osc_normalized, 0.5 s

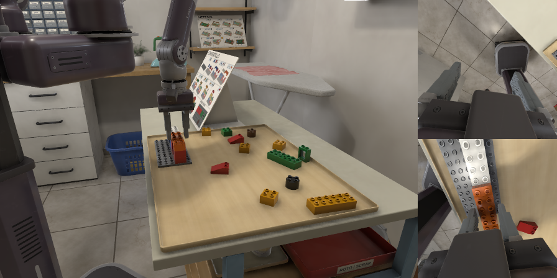R 252 -204 81, -1 -1 -100, 70 -72 0, 38. L 411 262 312, -1 0 -100, -27 -96 0, 94. Base. Camera -341 -677 362, 79 49 -37, 52 -85 -2

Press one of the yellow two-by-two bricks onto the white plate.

[0.320, -0.340, 0.168, 0.001, -0.005, -0.282, 0.03, -0.002, 0.002, 0.000, 0.000, 0.000, 0.000, -1.00, 0.000, 0.000, 0.000]
